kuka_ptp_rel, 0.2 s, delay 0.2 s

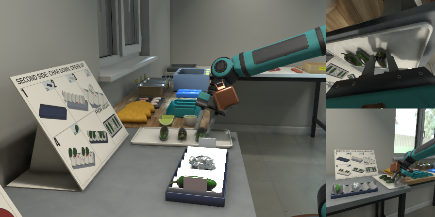R joints 26 -16 126 32 60 -116, 521 -109 28, 39 32 -86, -91 28 -31, 31. Camera 699 957 359, -4 -97 -23, -100 4 -1

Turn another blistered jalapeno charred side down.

PTP_REL {A1 -7.35, A2 0.94, A3 -3.10, A4 -15.24, A5 3.54, A6 14.18}
GRIP(29.6)
